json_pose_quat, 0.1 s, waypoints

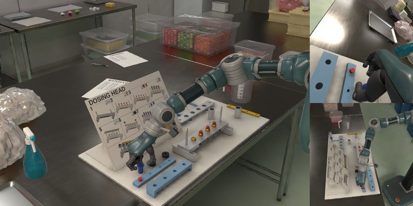R 613 25 69, -1 0 -100, 56 83 -1, 25, tips 16 19 107, 17 75 108, 6 44 74, -10 40 66, -22 39 59. Base. Camera 118 928 861, 39 -80 -45, -90 -43 -1
{"arm": {"position": [0.613, 0.025, 0.069], "rotation": [0.006, -0.290, -0.957, 0.003], "gripper": 0.025, "thumb": [0.016, 0.019, 0.107], "index": [0.017, 0.075, 0.108], "middle": [0.006, 0.044, 0.074], "ring": [-0.010, 0.040, 0.066], "little": [-0.022, 0.039, 0.059]}, "base": [0.000, 0.000, 0.000]}

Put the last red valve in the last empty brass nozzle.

{"arm": {"position": [0.612, 0.045, 0.044], "rotation": [0.004, -0.289, -0.957, 0.003], "index": [0.017, 0.074, 0.108], "middle": [0.007, 0.043, 0.074], "little": [-0.021, 0.039, 0.059]}}
